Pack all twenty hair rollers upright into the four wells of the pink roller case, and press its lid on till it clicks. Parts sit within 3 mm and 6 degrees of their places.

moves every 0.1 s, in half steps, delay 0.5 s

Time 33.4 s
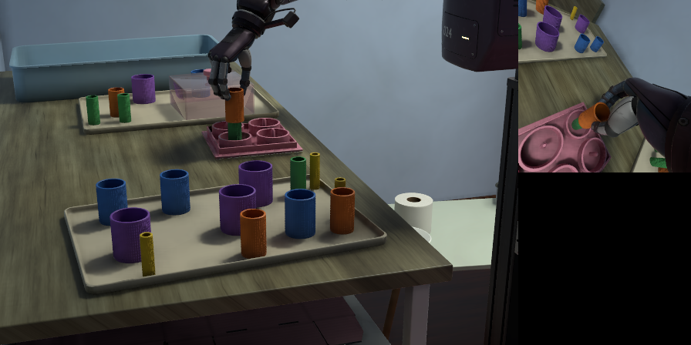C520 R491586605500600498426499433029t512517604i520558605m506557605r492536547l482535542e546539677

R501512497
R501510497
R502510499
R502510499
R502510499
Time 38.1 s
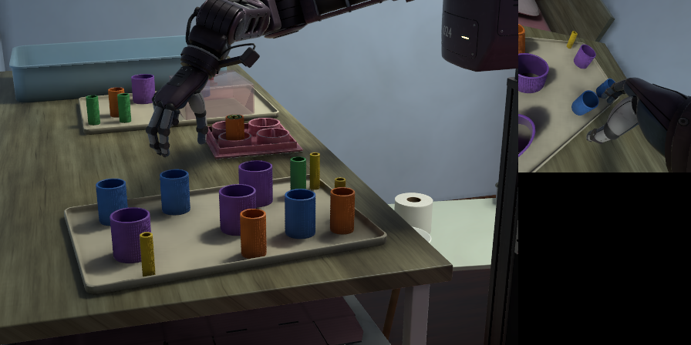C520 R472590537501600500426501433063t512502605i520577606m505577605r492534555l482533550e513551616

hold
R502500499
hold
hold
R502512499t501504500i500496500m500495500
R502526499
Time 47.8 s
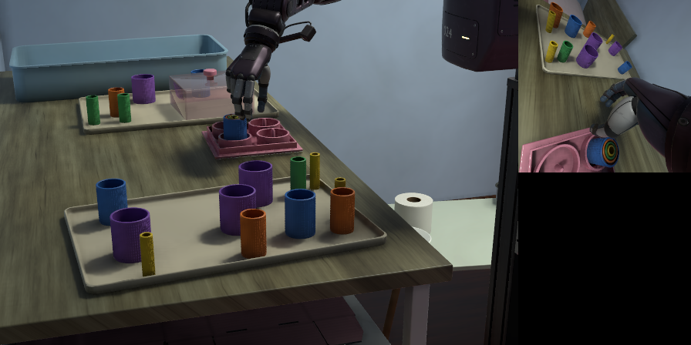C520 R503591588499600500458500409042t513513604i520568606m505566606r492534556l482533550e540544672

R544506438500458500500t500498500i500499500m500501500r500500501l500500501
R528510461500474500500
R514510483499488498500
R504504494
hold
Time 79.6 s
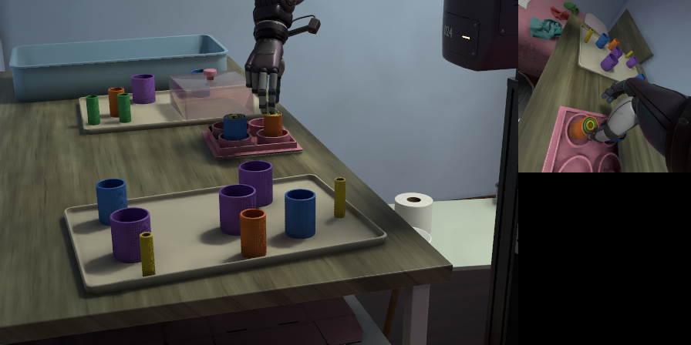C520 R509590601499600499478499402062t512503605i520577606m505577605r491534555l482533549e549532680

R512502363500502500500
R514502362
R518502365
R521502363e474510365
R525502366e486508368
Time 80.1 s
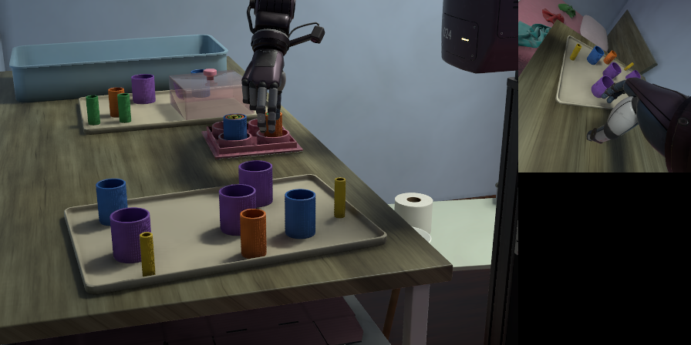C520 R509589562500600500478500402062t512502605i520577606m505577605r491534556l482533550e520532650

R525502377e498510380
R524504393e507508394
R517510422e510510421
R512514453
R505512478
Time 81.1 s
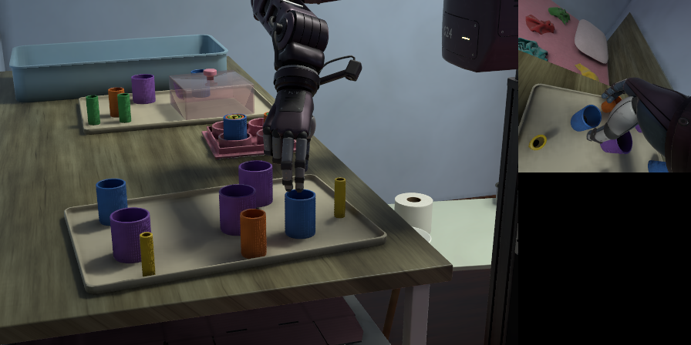C520 R518592508500600500478500403062t512502605i520577606m505577605r491534556l482533550e512536597

hold
R503510501t500504500i500497500m500495500
R505524502
R505534502i500497500m500495500
R503534501t500504500i500497500m500495500
R502524499i500497500m500495500
R502512499t500504500i500497500m500495500
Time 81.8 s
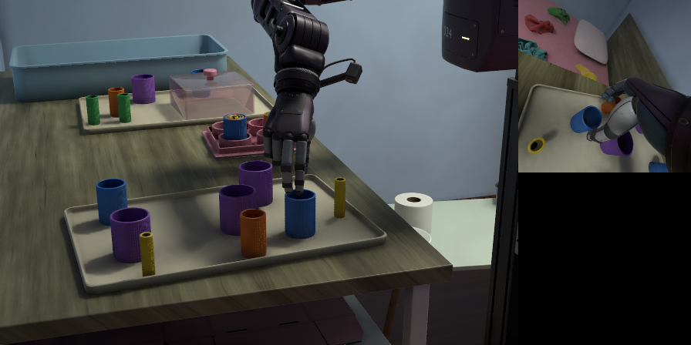C520 R518593508500600500478500403061t512503605i520576606m505576605r491534556l482533550e512538597

Rt500504500i500497500m500495500
Rt500504500i500496500m500495500
Rt500504500i500496500m500495500
Rt500499500i500496500m500499500
Ri500495500
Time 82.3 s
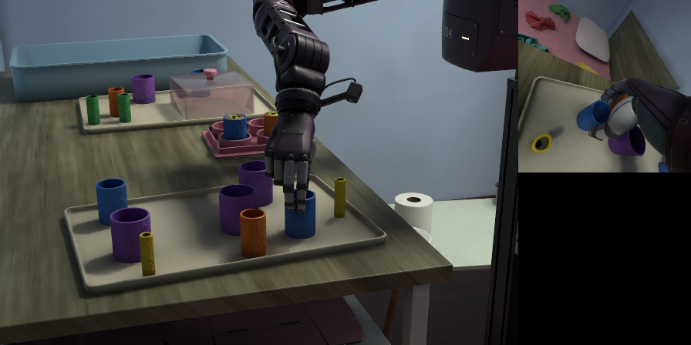C520 R518600508500600500478500403049t512508605i520572606m505568605r491534556l482533550e513542597

Ri500494500m500501500
Ri500494500
Ri500498500m500499500
Rt501507499i500498499m500497499r500500499l500500499
Rt501512499i499496499m500495499r500500497l500500498
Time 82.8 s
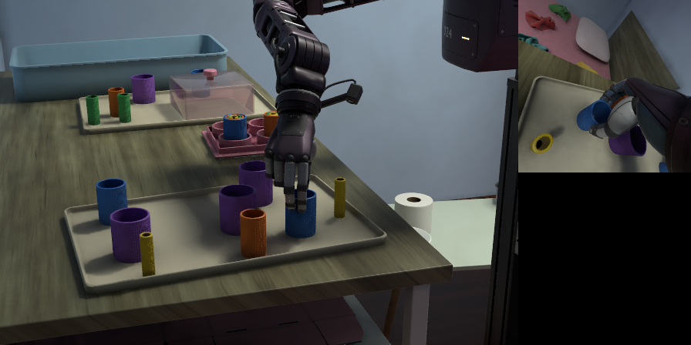C520 R518600508500600500478500403042t512511605i520566606m505564606r491534556l482533550e513542597

Rt501514498i499494498m500494498
R502496499t501512499i499493499l501500498
R498476505t501513499i499491499m500494499r500500498l501500498
R494452516t501511499i499493499m500495499r500500498
R483434549t500509499m500496499r500500498l500500498
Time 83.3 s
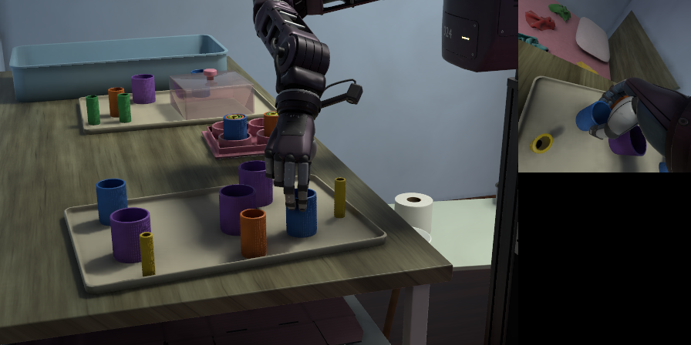C520 R518600509500600500478500403039t513511604i520563606m505562605r491534555l482533549e513542597

R471426586r500500498l500500498
R465436611t501511499r500500498e492448613
R466454623t501513498m500495499r500500498l500500498
R471474630t501514498i500493499r500501498l500501498
R475488634
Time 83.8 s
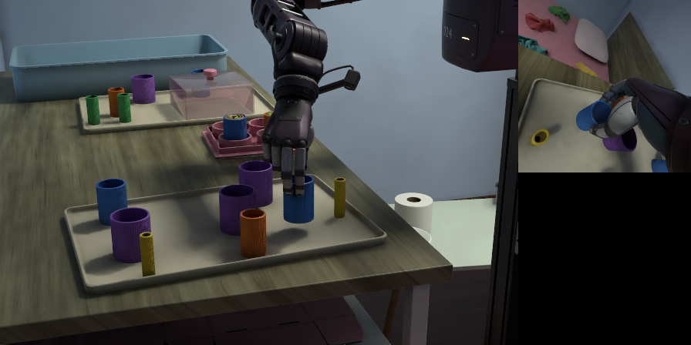C520 R516591513500600500478500403038t512511605i520562606m505562605r492534551l483533546e511537602

R481494636r500501499
R487496636r500501499l500501499
R494496637502498499500
R501496638
R506494638
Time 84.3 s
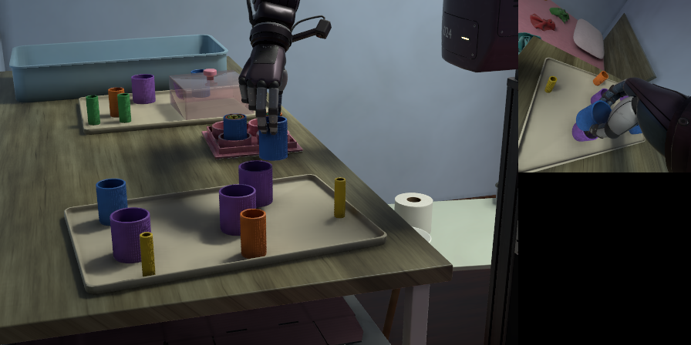C520 R508581542500600499478499403038t512512604i520562606m505562605r492534549l482534544e512529628

R511494636
R516496627
R519498614
R516506583
R512512551
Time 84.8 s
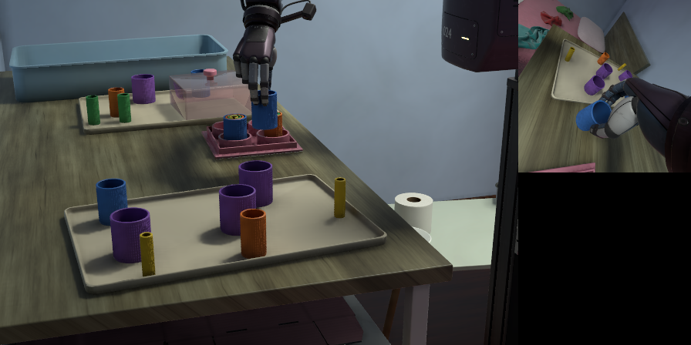C520 R506579582500600499478499402038t512512604i521562606m505562605r492535547l482535543e533530667

R505510526t502511499i498493499r500501499
R501504508t502509499i498494499m500496499
R500502500502500499500
hold
R501500497i500494499
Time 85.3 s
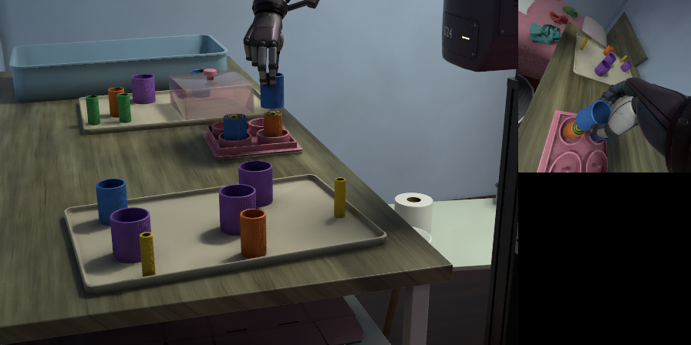C520 R510580608500600499478499402038t512512604i521562606m505562605r492535547l482535543e554531682

hold
hold
hold
R501502497
R500506496
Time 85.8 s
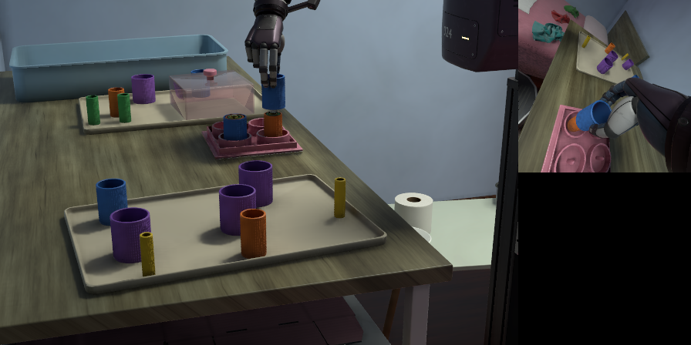C520 R510581609500600500478500402038t513511605i520562606m505562605r492536547l482535542e555531682

R500510496503500501500
R500510496
R500510496
R499510498501500502500
R500510500
R502512499
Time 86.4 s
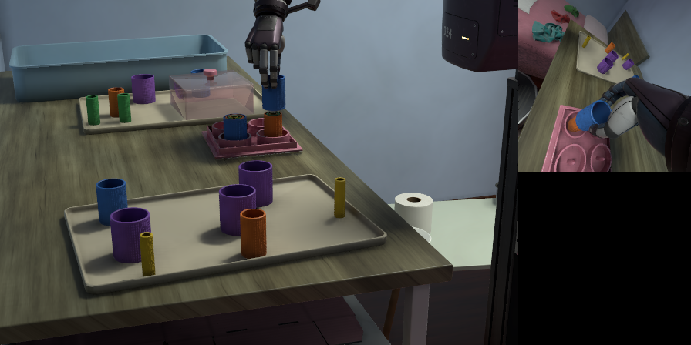C520 R510581609500600500478500402038t513511605i520562606m505562605r492536547l482535542e554531682

R501512497t500509499r500500501l500500501
R501512497
R501510497
R501510497
R501512497
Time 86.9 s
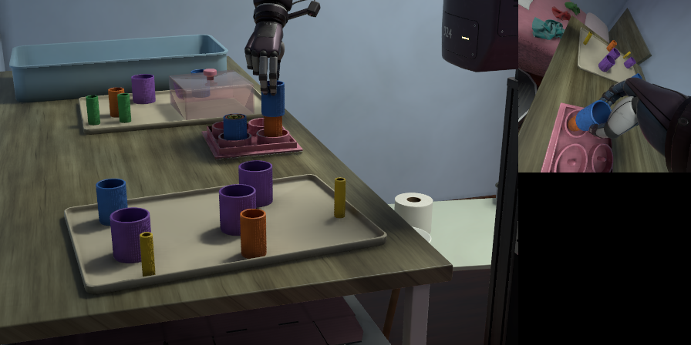C520 R509584609499600501478501402038t513511605i520562606m505562605r492536547l482535542e554531682

R499512498
R499510498
R501510497
R502510499
R502512499
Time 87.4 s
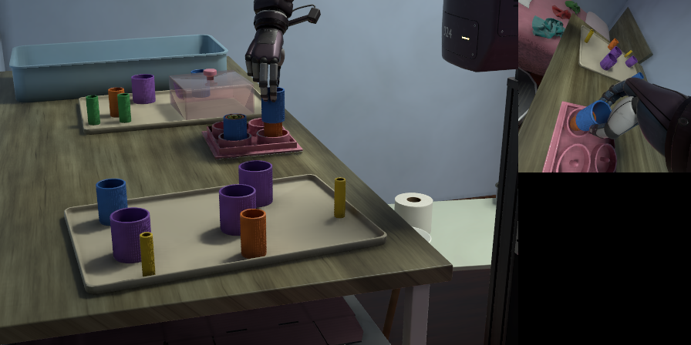C520 R509588608499600502478501402038t513511604i520562606m505562605r492536548l482535543e553532682

R501512497e496496500
R501510497
R499510498
R502512499
R502512499
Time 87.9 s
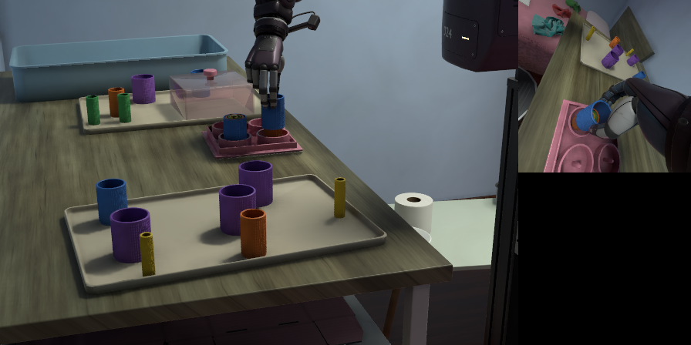C520 R509590609499600502478501402038t513511604i520562606m505562605r492536548l482535543e553533681

R502510499
R501510497
R501512497
R501512497
R501510497
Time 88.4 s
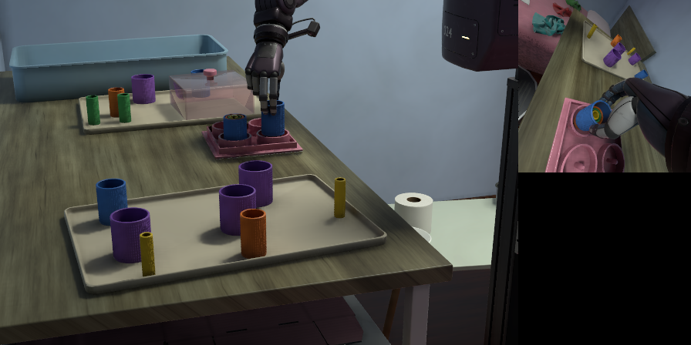C520 R509594609499600501478501402038t513511604i520562606m505562605r492536548l482535543e552533681

R501508497
hold
hold
hold
hold
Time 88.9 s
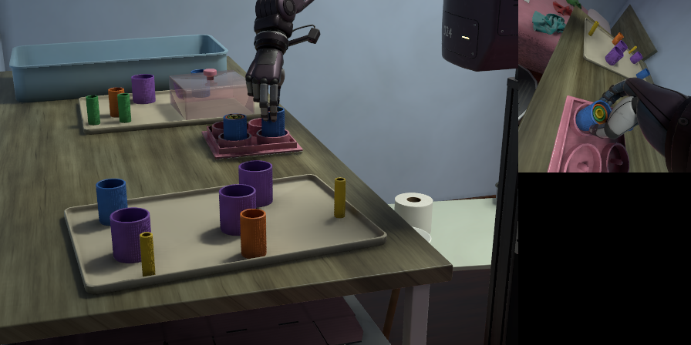C520 R509597609499600501478501402038t513511604i520562606m505562605r492536548l482535543e551533681

R500502500t500508499i499495499m500497499
R500504500t500503500i500498500m500499500
Rt500499500i500501500m500501500
R501500497t500497500i500503500m500503500
Rt500496500i500505500m500505500
Rt500492500i500511500m500510500r500500501l500500501
Rt500497500i500509500r500500503l501498504
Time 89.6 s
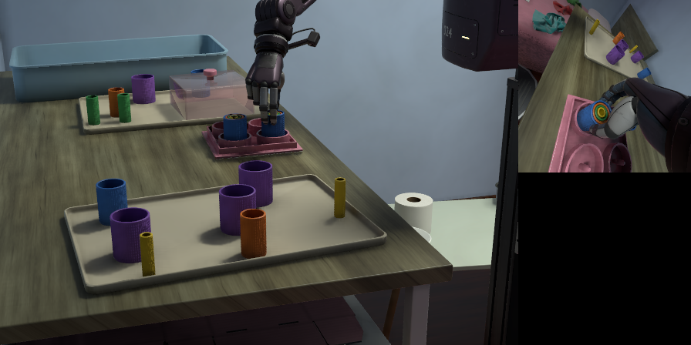C520 R509598609499600502478501402039t512511604i520562606m505562605r492536548l482535543e551534681

Ri500505500r500498505l500499503
Rr500499503l501498503
Rr500498503l501499502
R501496497t500494500i499506499m500507500r500499503l501499502
R501474497t500492500i499508499m500508500
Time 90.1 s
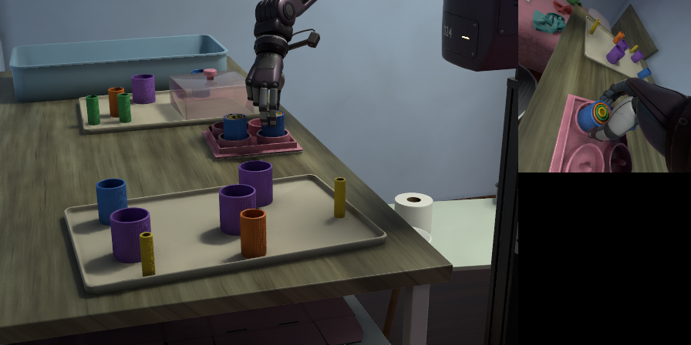C520 R509599609499600502478501402053t512505605i520571606m505570605r492536548l481535544e551534680

R500452489l500500501
R497452449500504500500i500503500l500500501
R491466403499508498500
R487482374499508498500e407496437
R486494368500510500500e401496418
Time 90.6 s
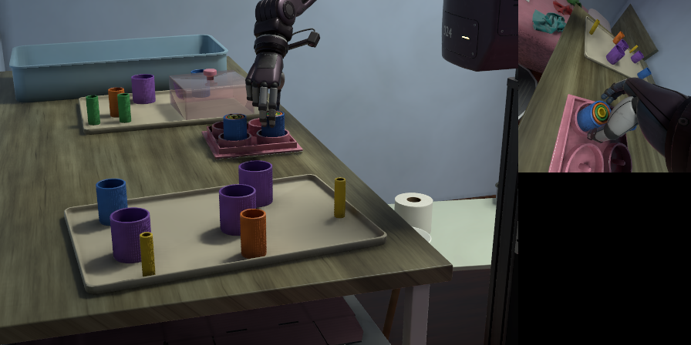C520 R509596608499600501478501402066t512500605i520578605m505578605r492533555l483532549e551533681

R486502368498510501500e405498402
R488504367498510501500e414508392
R488502367498510501500
R488502367498510501500
R489504375498508501500
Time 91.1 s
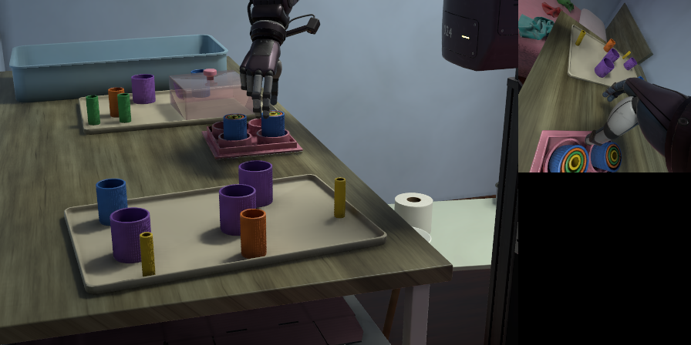C520 R507589588500600501474501404072t512497604i520582605m505581605r492534555l482532550e539532673

R491506392498508501500
R494510424498506501500
R496514453498504501500
R500510480
R501504493
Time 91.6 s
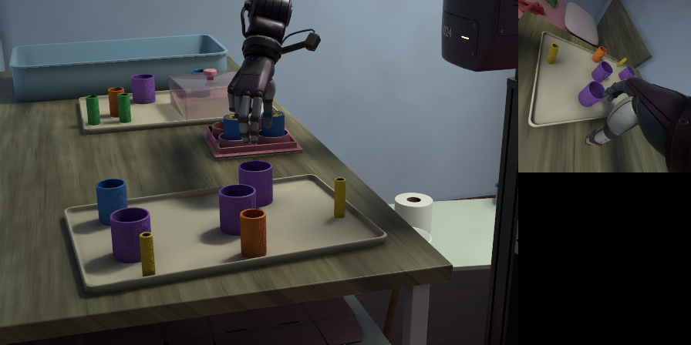C520 R503590550500600501465501406072t512497604i520581605m505581605r492534555l482532550e515535638

hold
hold
hold
hold
hold
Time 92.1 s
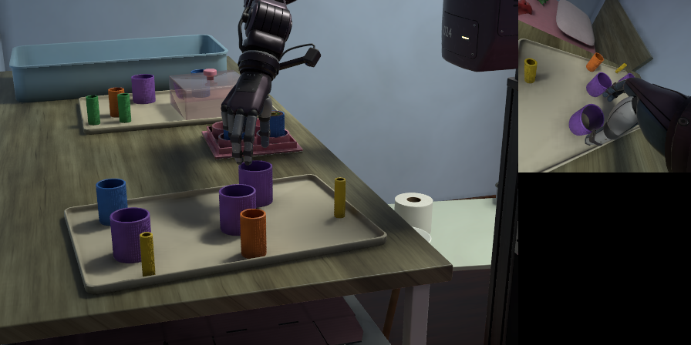C520 R502592539501600500462500408072t512497604i520581605m505581605r492534555l482532550e512538627

R501512502t500505500i500494500m500495500e500500500
R501524502
R503532501t500505500i500495500m500495500
R502534499t500505500i500495500m500495500
R502526499t500505500i500495500m500495500
R502512499t500505500i500495500m500495500
Rt500504500i500495500m500495500
Rt500504500i500495500m500495500
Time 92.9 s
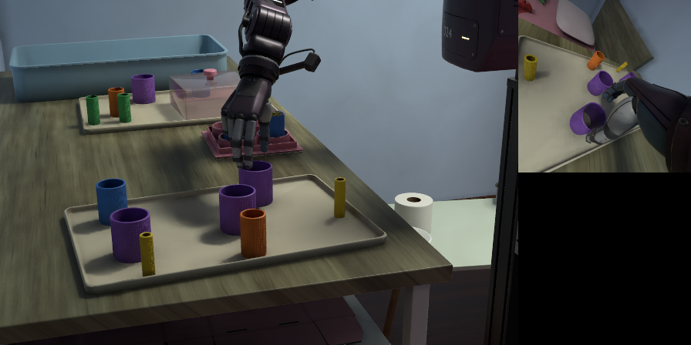C520 R502595539500600500462500408064t512501605i520577605m505577605r492534555l482532550e512539627

Rt500499500i500499500m500495500
Rt500504500i500499500m500499500
Rt501510500i500497500m500498500r500500499l500501499
Rt501515499i500495500m500496499r500500497l500500498
R502496499t501513499i500494500
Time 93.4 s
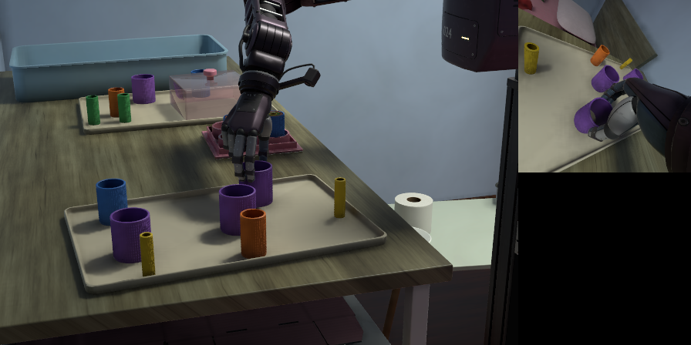C520 R502600539500600500462500408051t512507605i520570605m505570605r492534555l482532550e513542627

R502478505t500513499i499492500m500493499l501500498
R503456521501498502500t500512499i499492499r500500498l501501498
R501452561501496502500r500500498
R502458600500494500500r500500498l500500498
R504462621500492500500e542464613
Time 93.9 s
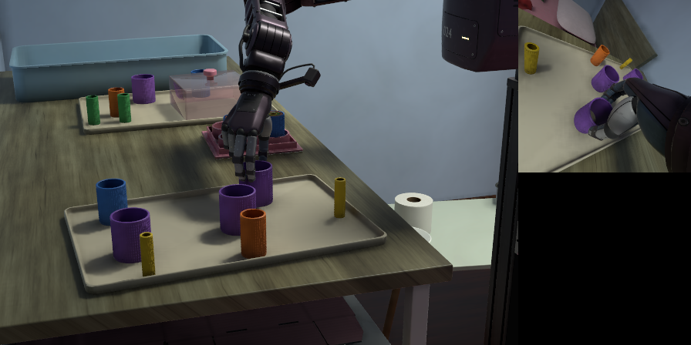C520 R502600539500600500462500408048t513509605i520569605m505569606r492534553l482533548e513542627

R509464626502490499500t501513499i499494500r500500498l500500498e556462618
R512466624502490499500
R514468623501490497500
R519468623501490497500r499501499l500501499
R523470623500490500500
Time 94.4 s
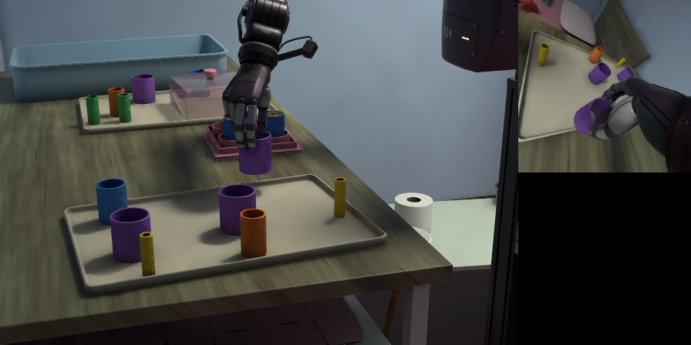C520 R502589558499600500465499406048t512508605i520568605m505568606r492533550l483533545e518534646

R524478612500492500500
R523488599502492499500
R519500571i500495499m500493498r500501499l500501499
R511510543501496497500
R505508520
